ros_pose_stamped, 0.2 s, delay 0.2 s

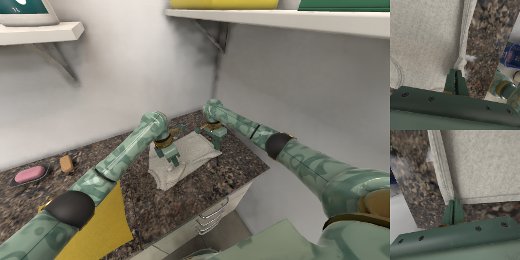R 491 -280 449, -27 -8 -96, 91 29 -28, 2. L 445 -58 490, -16 -19 -97, -97 -16 19, 4. Base. Head -20 43. Camera 129 -29 967, 69 -25 -68, -34 -94 0
right_pose: {position: {x: 0.4913, y: -0.2801, z: 0.4488}, orientation: {x: -0.584, y: -0.799, z: 0.114, w: 0.086}}
right_gripper: {position: 0.0020}
left_pose: {position: {x: 0.4453, y: -0.0579, z: 0.4904}, orientation: {x: 0.760, y: -0.638, z: -0.001, w: 0.123}}
left_gripper: {position: 0.0038}
base: {forward: 0.0000, left: 0.0000, turn_left: 0.000}
head: {pan: -0.351, tilt: 0.752}

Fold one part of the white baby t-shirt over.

right_pose: {position: {x: 0.4994, y: -0.2763, z: 0.4478}, orientation: {x: -0.576, y: -0.799, z: 0.141, w: 0.101}}
right_gripper: {position: 0.0017}
left_pose: {position: {x: 0.4666, y: -0.0507, z: 0.4752}, orientation: {x: 0.708, y: -0.690, z: -0.006, w: 0.149}}
left_gripper: {position: 0.0033}
base: {forward: 0.0001, left: 0.0001, turn_left: 0.000}
